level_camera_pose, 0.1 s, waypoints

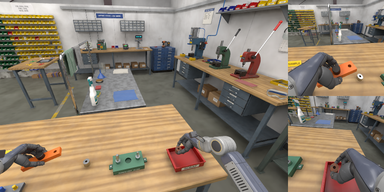R 186 564 458, -52 85 4, 7 0 100, 15, tips 15 26 124, 15 66 125, 6 45 62, -10 43 56, -22 42 51. L -436 491 353, 49 79 36, 43 14 -89, 34, tips 15 -21 124, 21 -71 126, 4 -70 125, -12 -69 122, -28 -68 109. Base. Camera 654, 0 48 88, 100 0 0
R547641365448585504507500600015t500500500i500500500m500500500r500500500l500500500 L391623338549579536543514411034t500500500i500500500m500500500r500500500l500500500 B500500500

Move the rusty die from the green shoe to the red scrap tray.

R554642365449585510518500598001t502519495i503481494l501499501 L391622338550579536543514411019t502462485i499521493m500511496r500504499l500503500
